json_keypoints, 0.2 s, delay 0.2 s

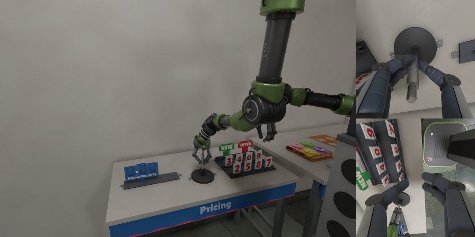R 326 40 993, 0 0 -100, -100 -9 0, 23, tips 0 -21 145, 12 19 147, -12 19 147. L 433 324 838, -2 -2 -100, 27 96 -2, 4, tips 0 11 144, 12 -10 146, -12 -10 146. Base. Camera -411 597 1337, 95 -16 -27, -18 -98 -3
{"right": {"points": [325.7, 40.1, 1113.5, 347.4, 42.2, 993.5, 304.3, 38.5, 993.4], "thumb": [0.0, -20.9, 145.3], "index": [11.5, 19.5, 146.7], "middle": [-11.5, 19.5, 146.7]}, "left": {"points": [435.3, 326.0, 957.8, 436.7, 335.7, 837.6, 430.2, 312.7, 838.0], "thumb": [0.0, 11.3, 144.1], "index": [11.5, -9.7, 145.5], "middle": [-11.5, -9.7, 145.8]}, "base": [0.0, 0.0, 0.000]}

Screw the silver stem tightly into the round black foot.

{"right": {"points": [326.0, 40.3, 1113.4, 347.8, 42.3, 993.4, 304.5, 38.6, 993.3], "thumb": [0.0, -20.8, 145.5], "index": [11.5, 19.8, 146.8], "middle": [-11.5, 19.8, 146.8]}, "left": {"points": [436.3, 324.0, 956.1, 444.8, 329.0, 836.1, 427.5, 319.0, 836.1], "thumb": [0.0, 10.3, 144.1], "index": [11.5, -8.7, 145.5], "middle": [-11.5, -8.7, 145.8]}, "base": [0.0, -0.2, 0.000]}
